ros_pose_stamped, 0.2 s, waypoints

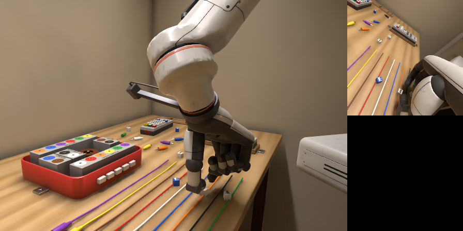R 193 401 23, 1 -1 -100, 55 -84 1, 11, tips 24 44 154, 25 90 157, 8 61 105, -14 57 93, -31 55 84. Base. Camera -249 635 281, 92 -32 -21, -32 -95 3
pose: {position: {x: 0.1927, y: 0.4012, z: 0.0232}, orientation: {x: 0.959, y: 0.285, z: 0.003, w: 0.006}}
gripper: {position: 0.0110}
thumb: {thumb_x: 0.0243, thumb_y: 0.0435, thumb_z: 0.1543}
index: {index_x: 0.0248, index_y: 0.0902, index_z: 0.1566}
middle: {middle_x: 0.0085, middle_y: 0.0614, middle_z: 0.1053}
ring: {ring_x: -0.0139, ring_y: 0.0572, ring_z: 0.0934}
little: {little_x: -0.0305, little_y: 0.0555, little_z: 0.0842}
base: {forward: 0.0000, left: 0.0000, turn_left: 0.000}

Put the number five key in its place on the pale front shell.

pose: {position: {x: 0.1942, y: 0.4017, z: 0.0165}, orientation: {x: 0.958, y: 0.286, z: 0.002, w: -0.001}}
gripper: {position: 0.0111}
thumb: {thumb_x: 0.0242, thumb_y: 0.0436, thumb_z: 0.1543}
index: {index_x: 0.0246, index_y: 0.0905, index_z: 0.1565}
middle: {middle_x: 0.0083, middle_y: 0.0617, middle_z: 0.1057}
ring: {ring_x: -0.0137, ring_y: 0.0574, ring_z: 0.0930}
little: {little_x: -0.0299, little_y: 0.0555, little_z: 0.0837}
base: {forward: -0.0003, left: 0.0001, turn_left: 0.000}
